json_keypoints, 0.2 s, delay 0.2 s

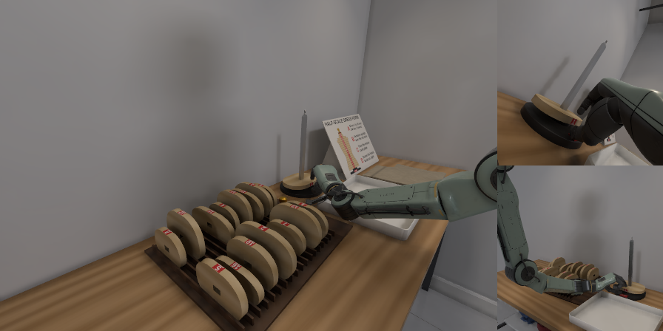R 584 -286 53, 50 -62 -60, 34 -50 80, 16, tips 19 32 149, 20 81 150, 8 52 89, -13 48 79. Camera 285 552 416, 57 -76 -31, -81 -59 -2
{"arm": {"points": [523.8, -211.3, 124.8, 578.2, -277.0, 38.5, 590.2, -294.9, 67.2], "thumb": [19.4, 31.7, 148.9], "index": [20.5, 81.3, 150.2], "middle": [8.4, 52.2, 89.2], "ring": [-13.4, 48.2, 79.4]}}

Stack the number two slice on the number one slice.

{"arm": {"points": [546.9, -188.3, 162.5, 594.5, -254.5, 73.2, 606.5, -269.8, 96.0], "thumb": [19.6, 35.7, 148.3], "index": [20.7, 77.7, 149.5], "middle": [8.1, 52.2, 89.9], "ring": [-13.4, 48.2, 79.7]}}
